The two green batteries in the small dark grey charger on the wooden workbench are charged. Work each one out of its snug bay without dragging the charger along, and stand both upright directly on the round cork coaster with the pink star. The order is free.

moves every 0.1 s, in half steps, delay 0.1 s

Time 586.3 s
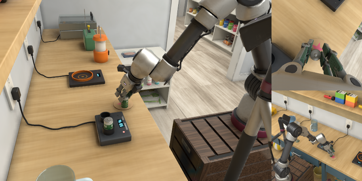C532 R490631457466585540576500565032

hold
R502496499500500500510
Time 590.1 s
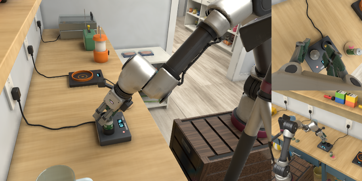C532 R476621406455585528553500585052

R502518499
R502508499
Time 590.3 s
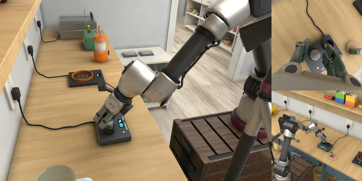C532 R476625406455585528553500585052

hold
hold
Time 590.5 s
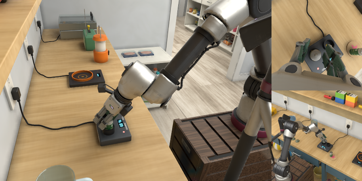C532 R476626406455585528553500585052

hold
R502498499500500500470
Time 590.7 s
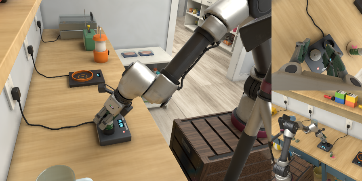C532 R476625406455585528553500585052

hold
hold
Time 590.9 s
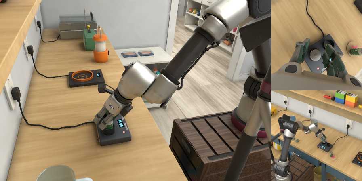C532 R476626407455585528553500585052

hold
R504496499
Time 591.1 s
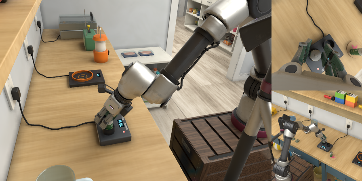C532 R476626407455585528553500585033

hold
hold
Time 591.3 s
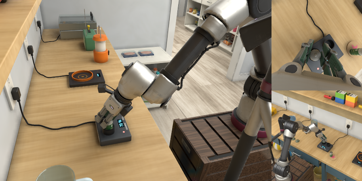C532 R476626407455585528553500585032

hold
R502492499
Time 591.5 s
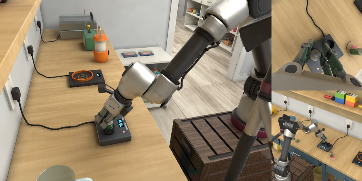C532 R476626407455585528553500585032

R502486499
R504476499
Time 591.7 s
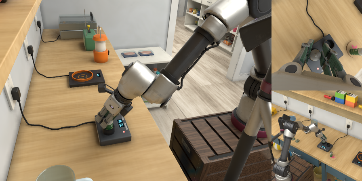C532 R476625407455585528553500585032

R503468497
R503460497
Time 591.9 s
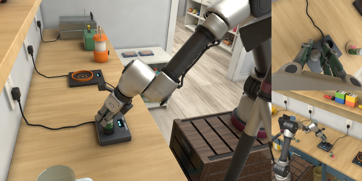C532 R476623407455585528553500585032

R501458497
R502466499
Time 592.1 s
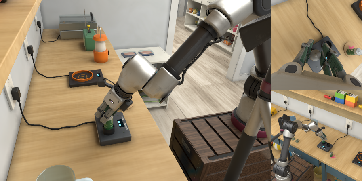C532 R476620406455585528553500585032

R501476497
hold
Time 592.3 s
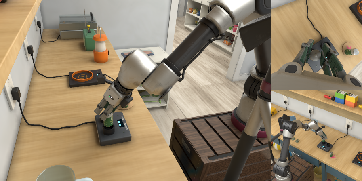C532 R476616407455585528553500585032

R504492499
hold
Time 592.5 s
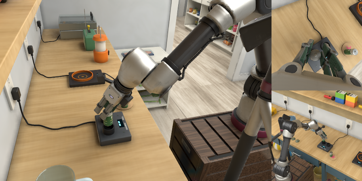C532 R476615407455585528553500585032

hold
R504488505
R506480517
